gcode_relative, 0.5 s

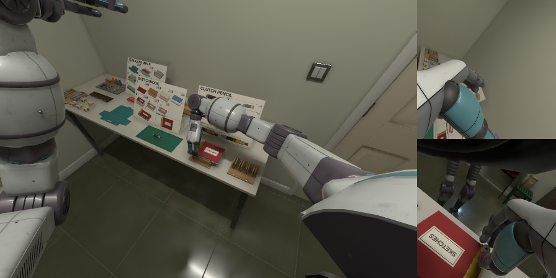R 655 -182 81, 0 -1 -100, -76 65 0, 20, tips 21 38 153, 33 78 154, 9 79 154. L 717 19 691, 47 -83 -30, -86 -51 4, 119, tips 21 14 152, 30 -130 154, 6 -130 154. Base. Head -22 46. Camera 103 -30 749, 64 -26 -72, -38 -93 0

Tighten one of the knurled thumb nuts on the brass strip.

T1 G91 G1 X-1.2 Y0.0 Z-1.3 A0.1 B0.0 C-26.0 S0.9
T1 M100 (thumb) 1.5 14.5 -4.2
T1 M100 (index) -1.0 -7.4 -2.4
T1 M100 (middle) -1.1 -6.4 -2.4
